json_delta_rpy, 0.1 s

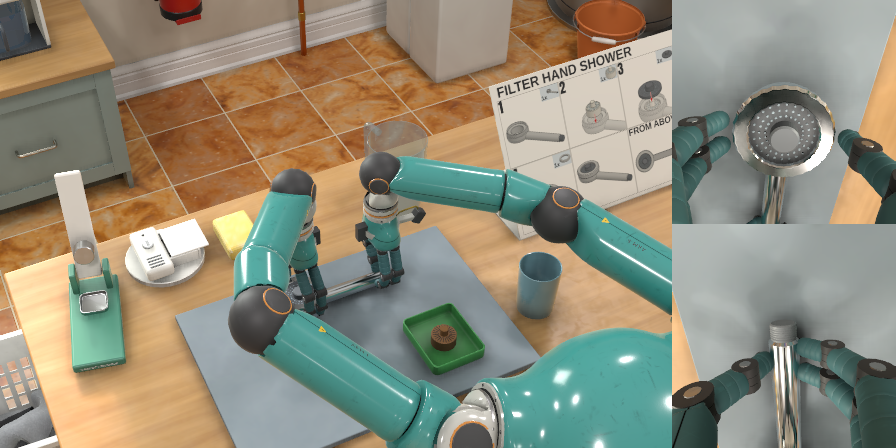R 515 189 35, 0 0 -100, -99 -11 0, 17, tips 0 -16 145, 12 17 145, -12 17 146. L 498 345 60, 1 0 -100, 98 18 1, 89, tips 0 54 145, 12 -52 147, -12 -53 147. Base. Camera -691 636 1351, 70 -21 -68, -31 -95 -2

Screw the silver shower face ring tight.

{"right": {"grip": 0.02}, "left": {"rotation": {"roll": -0.3, "pitch": 0.1, "yaw": 12.5}}}
